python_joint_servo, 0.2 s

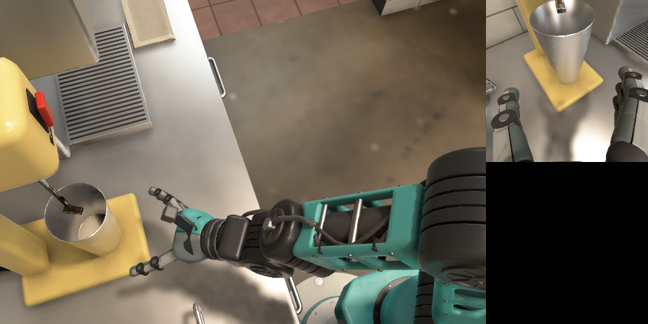R joints 32 13 141 0 -33 90, 431 -259 175, 73 -46 -51, -53 -85 0, 106, tips 0 -65 121, 19 63 123, 0 63 123, -19 63 123. Camera 350 -22 924, -12 -38 -92, -95 30 0
arm.servo_j([0.563, 0.230, 2.456, 0.000, -0.580, 1.573])
arm.gripper.move(0.106)
arm.move_thumb(0.000, -0.065, 0.121)
arm.move_index(0.019, 0.063, 0.123)
arm.move_middle(0.000, 0.063, 0.123)
arm.move_ring(-0.019, 0.063, 0.123)

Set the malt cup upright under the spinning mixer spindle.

arm.servo_j([0.565, 0.208, 2.469, -0.002, -0.570, 1.570])
arm.move_middle(0.000, 0.062, 0.123)
